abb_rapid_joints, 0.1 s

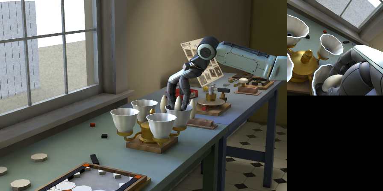R joints 24 -13 118 -19 -73 32, 423 -208 953, 0 0 -100, 56 -83 0, 23, tips 16 35 148, 31 77 149, 8 77 150, -13 52 67. Torso joints 819. Base. Camera 712 1388 1377, -9 -97 -23, -100 10 0
MoveAbsJ [24.4,-13.2,118.5,-19.1,-73.5,32.0], vmax, fine, tool0;
g_MoveTo 23.2;
Set_thumb [16.1,34.7,147.9];
Set_index [30.9,76.8,149.5];
Set_middle [7.6,77.2,149.9];
Set_ring [-13.5,51.5,67.4];
Set_torso [819.1];
Set_base [0.0,0.0,0.0];

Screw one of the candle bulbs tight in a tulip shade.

MoveAbsJ [18.8,-10.5,116.1,-28.7,-82.0,50.2], vmax, fine, tool0;
g_MoveTo 7.6;
Set_thumb [24.9,63.0,138.1];
Set_index [28.1,63.0,145.5];
Set_middle [6.9,61.7,143.1];
Set_ring [-13.4,50.7,67.9];
Set_base [-0.1,0.0,0.0];
